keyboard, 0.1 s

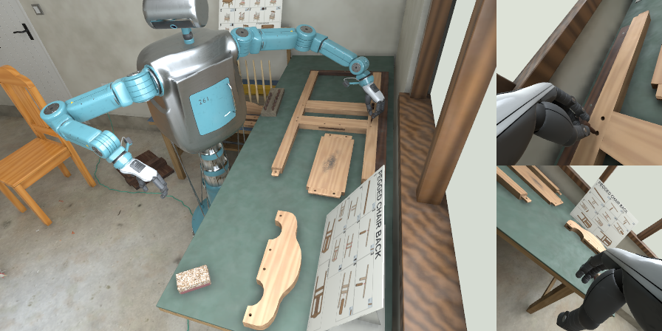R -419 729 759, 0 100 0, 92 0 -40, 64, tips 15 7 124, 21 86 125, 5 86 125. L 460 818 1221, 0 100 0, -64 0 77, 0, tips 15 -41 123, 25 -60 126, 6 -53 124. Base. Camera 896, -8 65 75, 99 13 0

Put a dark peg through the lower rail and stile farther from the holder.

L> f5 x1
